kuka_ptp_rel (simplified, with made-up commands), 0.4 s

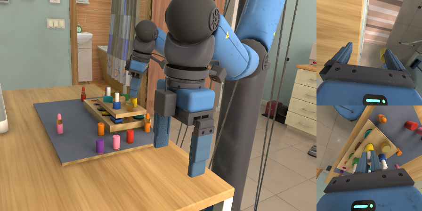R joints -30 -12 123 -10 -108 67, 330 -122 133, 12 -10 -99, 64 76 0, 14. L joints 23 21 91 1 -113 -23, 505 385 185, 0 0 -100, 0 100 0, 94. Torso joints 793. Base. Camera 761 705 409, -52 -79 -32, -85 53 7

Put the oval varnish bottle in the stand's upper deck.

R: PTP_REL {A1 0.02, A2 -0.36, A3 -1.00, A4 0.07, A5 1.40, A6 0.23}
R: GRIP(10.9)
